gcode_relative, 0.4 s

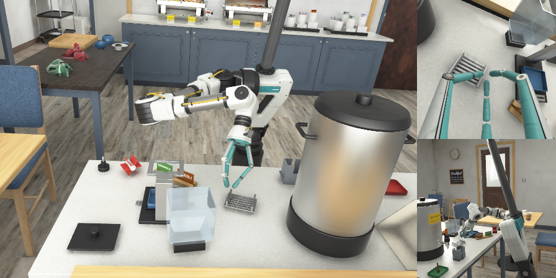R 598 -249 66, 57 -25 -79, -40 -92 0, 18, tips 0 -15 199, 13 7 199, -13 8 199. Base. Camera 1512 -508 700, -88 17 -45, 15 99 8

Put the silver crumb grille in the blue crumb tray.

G91 G1 X2.4 Y0.0 Z-13.8 A0.0 B0.0 C0.0 S18.1
